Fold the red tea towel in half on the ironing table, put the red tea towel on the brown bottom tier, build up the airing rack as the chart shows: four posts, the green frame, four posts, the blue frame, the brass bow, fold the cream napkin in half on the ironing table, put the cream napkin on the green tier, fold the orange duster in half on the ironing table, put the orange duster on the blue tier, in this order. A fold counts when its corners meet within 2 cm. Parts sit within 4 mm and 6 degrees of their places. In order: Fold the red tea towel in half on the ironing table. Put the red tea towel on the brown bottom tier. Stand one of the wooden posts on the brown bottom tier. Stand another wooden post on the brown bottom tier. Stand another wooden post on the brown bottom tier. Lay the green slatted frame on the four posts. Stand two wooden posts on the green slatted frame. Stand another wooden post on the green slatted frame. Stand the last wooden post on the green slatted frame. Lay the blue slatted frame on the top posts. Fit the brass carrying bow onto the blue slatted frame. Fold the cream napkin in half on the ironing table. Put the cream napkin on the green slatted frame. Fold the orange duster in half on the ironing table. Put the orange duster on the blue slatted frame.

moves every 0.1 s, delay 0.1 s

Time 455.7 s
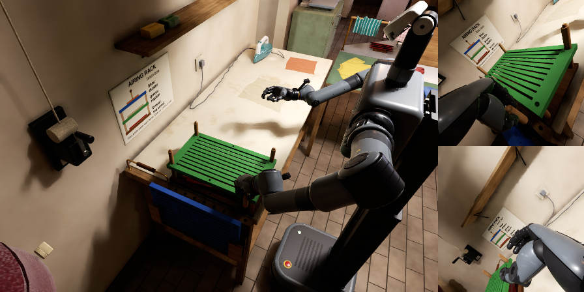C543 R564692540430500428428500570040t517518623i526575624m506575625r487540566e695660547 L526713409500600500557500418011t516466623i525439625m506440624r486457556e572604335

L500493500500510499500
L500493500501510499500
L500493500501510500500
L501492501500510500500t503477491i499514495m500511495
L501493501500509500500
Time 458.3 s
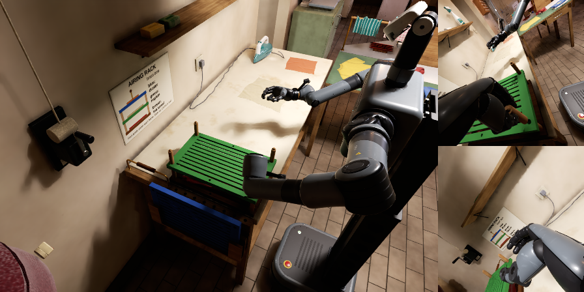C543 R564692540430500428428499570040t517518623i526575624m506575625r487540566e695660547 L535703418500600500483500401011t516466623i525439625m506440624r486457556e569608334

hold
L500502500
L500504500501500500500
L499505500501500499500
L499506500501500499500
L500507500501500499500
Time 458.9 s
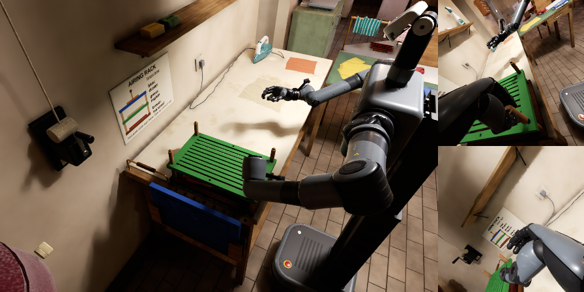C543 R564692540430500428428499570040t517518623i526575624m506575625r487540566e695660547 L535705418501600501484501401011t516466623i525439625m506440624r486457556e569609335

L500506500501500499500
L500504500
L500503500501500500500
hold
hold
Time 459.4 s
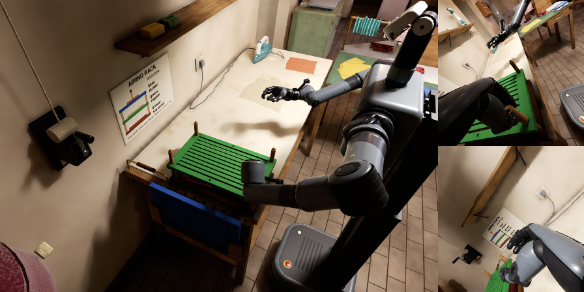C543 R564692540430500428428500570040t517518623i526575624m506575625r487540566e695660547 L535708418502600503484503401011t516466623i525439625m506440624r486457556e567610335

hold
L500500500
L500501500
L500502500
L500502500
L500502500
L500502500
